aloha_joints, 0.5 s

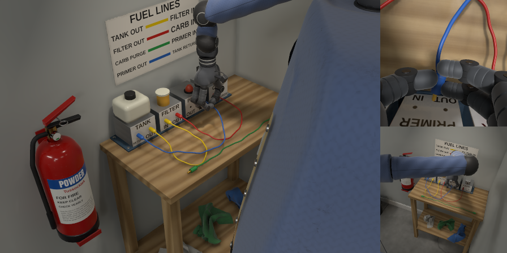R joints 87 85 -112 89 -65 0 25, 539 -810 83, -1 1 -100, 37 93 1, 0, tips 0 -19 159, 15 1 160, -15 7 162. Torso joints 889. Base. Camera 64 424 919, 34 -75 -57, -92 -39 -4
[1.516, 1.484, -1.951, 1.547, -1.140, 0.007, 0.439, 0.00, 0.000, -0.019, 0.159, 0.015, 0.001, 0.160, -0.015, 0.007, 0.162, 0.889, 0.000, 0.000, 0.000]

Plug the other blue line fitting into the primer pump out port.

[1.505, 1.395, -2.019, 1.451, -1.062, 0.044, 0.374, 0.00, 0.000, 0.000, 0.148, 0.015, -0.011, 0.151, -0.015, -0.011, 0.151, 0.885, 0.000, 0.000, 0.000]
